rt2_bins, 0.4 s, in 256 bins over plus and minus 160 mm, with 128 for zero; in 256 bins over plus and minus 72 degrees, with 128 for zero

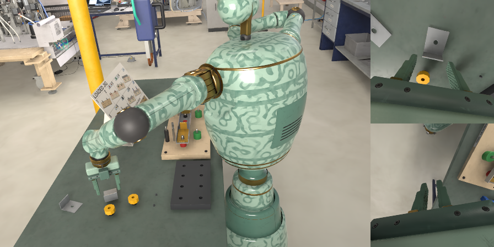R 338 -280 1079, 0 0 -100, 25 97 0, 20. L 223 558 920, 1 1 -100, -39 -92 -1, 63. Base. Camera -673 889 1693, 67 -54 -50, -66 -75 -8

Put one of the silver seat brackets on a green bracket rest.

0 128 128 128 128 128 128 210 128 128 109 128 128 128 108 128 128 128
